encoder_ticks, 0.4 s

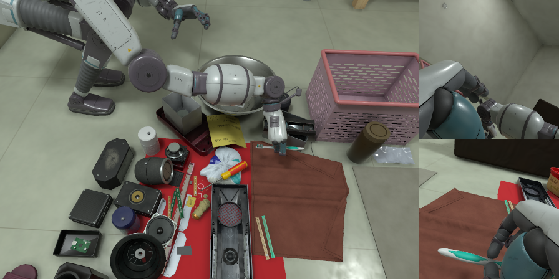R joints 74 14 -27 57 -21 -80 128, 890 -362 108, 33 -10 -94, -14 -99 6, 0, tips 24 44 133, 27 72 135, 9 56 79. L joints 19 36 -22 114 -18 28 100, 488 55 348, 13 -98 -17, -91 -5 -40, 119, tips 21 13 152, 30 -130 154, 6 -130 154. Torso joints 49. Camera 631 -953 992, -3 57 -82, 100 6 0
2886,2208,1737,2691,1808,1140,3509,0,24,44,133,27,72,135,9,56,79,2266,2457,1798,3343,1846,2369,3181,119,21,13,152,30,-130,154,6,-130,154,49

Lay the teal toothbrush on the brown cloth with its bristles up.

2948,2152,1726,2460,1770,1276,3584,0,25,48,131,28,68,133,9,56,79,2266,2457,1798,3343,1846,2370,3181,119,21,13,152,30,-130,154,6,-130,154,49
